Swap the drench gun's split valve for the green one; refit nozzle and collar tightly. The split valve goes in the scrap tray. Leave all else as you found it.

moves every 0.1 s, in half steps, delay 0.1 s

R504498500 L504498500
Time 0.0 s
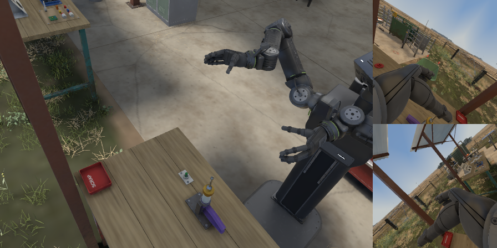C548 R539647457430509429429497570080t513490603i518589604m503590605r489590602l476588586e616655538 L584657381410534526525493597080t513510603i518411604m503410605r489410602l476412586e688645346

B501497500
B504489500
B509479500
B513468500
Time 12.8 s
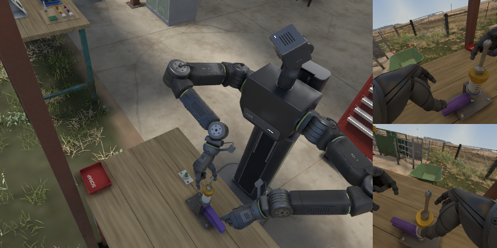C548 R539735389526587459416500446041t513502605i513576605m505536563r492534556l482533550e505681481 L557738361475588540584500554030t513490605i512431606m505464562r492466556l482467550e662684358

R508524492t500504500i500496500m500500499r500500499l501500500
R504514498t499497500i499505500m500500501
R502506500m500500501r500500501
hold
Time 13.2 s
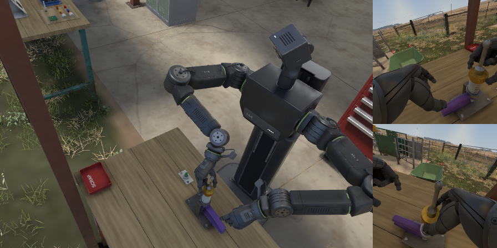C548 R540740387526587459416500446031t513509605i513569605m505536562r492534555l482533550e506684477 L557738361475588540584500553030t513490605i512431606m505464562r492466556l482467550e662684358

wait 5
R498498504
hold
hold
hold
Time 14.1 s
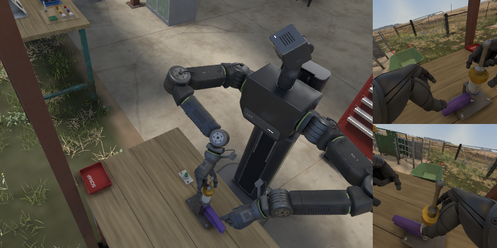C548 R540740386526587459416500446038t512505605i512574605m505536562r492534556l483533550e506685477 L557738361475588540584500554030t513490605i512431606m505464562r492466556l482467550e662684358

hold
Rt500504500i500496500
R502500504500498500500
Ri500496500
R502500504500500500500t500503500i500495500
Ri500495500
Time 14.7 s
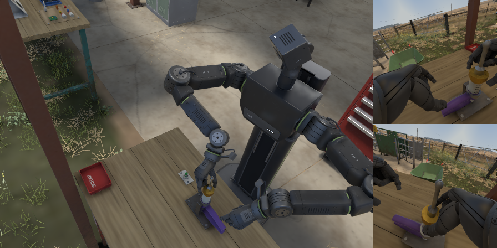C548 R540740387527587459416500446032t512508605i512570605m505536562r492534556l483533550e506685478 L557738361475588540584500554030t513490605i512431606m505464562r492466556l482467550e662684358

R500498502t500503500i500495500
Rt500504500i500495500
Ri500495500
Rt501500500i501500500
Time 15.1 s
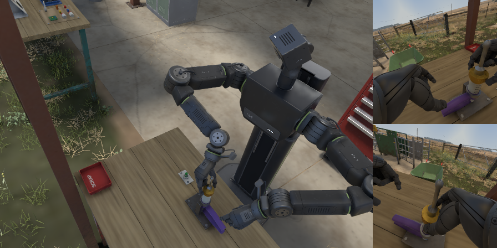C548 R540740387526587459416500446026t512511605i512564606m505536562r492534556l483533550e506685477 L557738361475588540584500554030t513490605i512431606m505464562r492466556l482467550e662684358

R500498502498498500500t501514498i502485497m500500499r500500499l500500499
R500498502498484500500t503530492i504471490m500500497r500500497l500500498
R500498502500468500500t504541484i506461482
R498498500500454500500m500500497l500500498
R498498500500448500500t505540484i508461482m500500497r500500498l501500498e490490528
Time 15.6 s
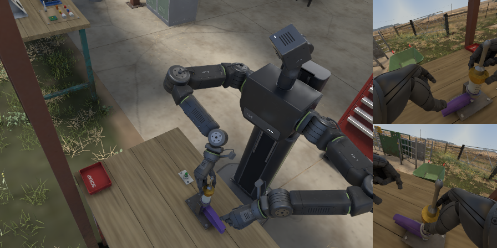C548 R540740387529587460419500441023t512514604i512562605m505537560r492534553l482533549e505685479 L557738361475588540584500553030t513490605i512431606m505464562r492466556l482467550e662684358

R498498498498446500500i507460481r500500498
R498498498498446500500m500500497r500500498l500500498
R500498498500444500500
R500498498500444500500t504539484m500500497r500500498l500500498
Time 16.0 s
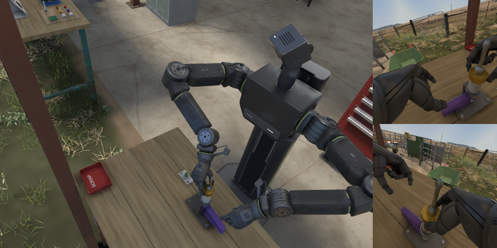C548 R540740387538587470438500421022t513515604i512563605m506537557r492534551l483533547e504683483 L557738361475588540584500554030t513490605i512431606m505464562r492466556l482467550e662684358

R500498498500444500500
R500498498498448500500
R500498498498462500500m500501499r500501498l500501498
hold
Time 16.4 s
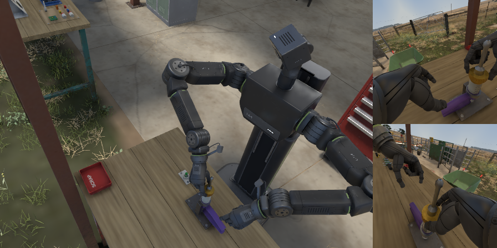C548 R540740386546587483464501407022t512516604i512564605m506537554r492534549l482533545e504680484 L557738361475588540584500554030t513490605i512431606m505464562r492466556l482467550e662684358

R502498500498490500500
hold
Rm500500499r499501499l500501500
hold
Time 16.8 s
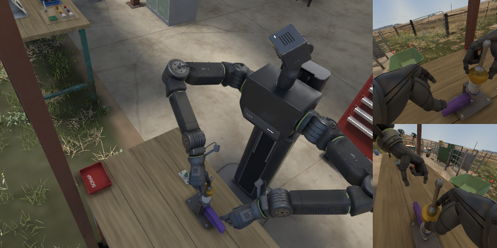C548 R540740386547587487473500404022t512515604i512563605m505538553r492535548l482534543e504681484 L557738361475588539584500554030t513490605i512431606m505464562r492466556l482467550e662684358

Rt503530490i505467488
Rt501511498i502488498m500500501r501500500
R502498502500502500500t500499500i500501500m500500501r501499501l500499500
Ri499502500
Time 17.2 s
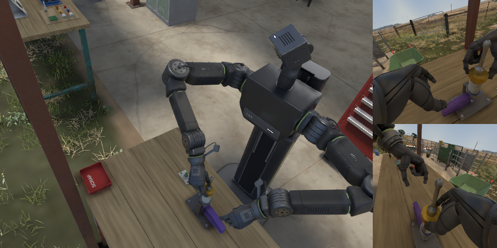C548 R540740386547587487473500404023t512514604i513563605m506537553r491535547l482535543e504681484 L557738361475588540584500554030t513490605i512431606m505464562r492466556l482467550e662684358

Rt500499500i499502500
Rt500499500i500502500
Rt500495499i500505500m500500501r500500501l501500501
Rt501494500i501506500m500499505r500500503l501499503
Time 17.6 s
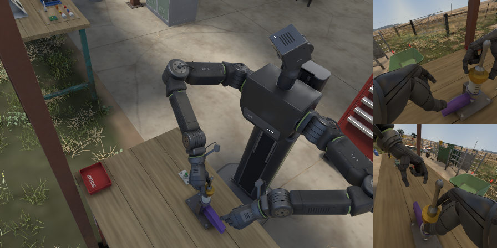C548 R540740386547587486472500404027t512512604i512566605m505538553r492534548l481534543e504681484 L557738361475588540584500554030t513490605i512431606m505464562r492466556l482467550e662684358

R502500500t501497500i501503500m500500505
R504500490t500501500i500499500m500500505r499499505l500499505e506498486
R506498482m500500504
R496498484t500502500i500498500m500499504r500500504
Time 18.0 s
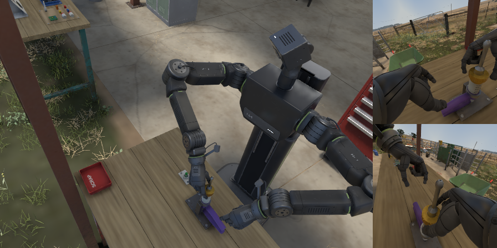C548 R540740386547587486472500404033t512508604i513571605m505537558r492534552l482533547e504681483 L557738361475588540584500554030t513490605i512431606m505464562r492466556l482467550e662684358

R482498494r500500502
R470498496t501505501m500500501l500500501
R464498494t500508500
R466498484500502500500t500510500
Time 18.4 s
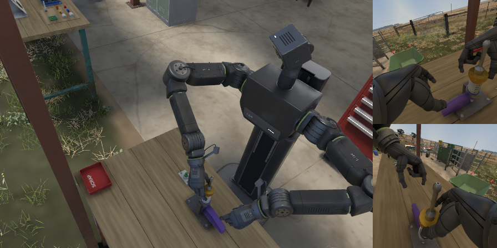C548 R539740384547587487473500404037t513503604i513569605m505536562r492534555l482533549e505682482 L557738361475588539584500554030t513490605i512431606m505464562r492466556l482467550e662684358

R472498476t500512500
R484500468t501513500
R492500468498502500500t503514500
R484500494498504500500t505513500
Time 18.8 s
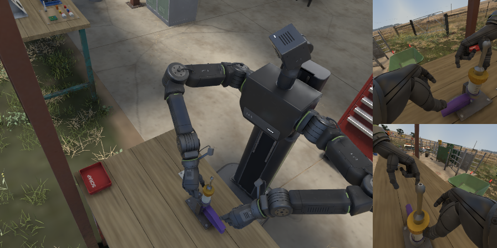C548 R534740381547587487472500404035t509505604i513569605m505536562r492533555l482533550e504684481 L557738362475588539584500553030t513490605i512431606m505464562r492466556l482467550e662684358

R478500532t507512500
R489500578t508509500
R509498612t503499500e477464590
R543498607500502500500t499494500e489452570
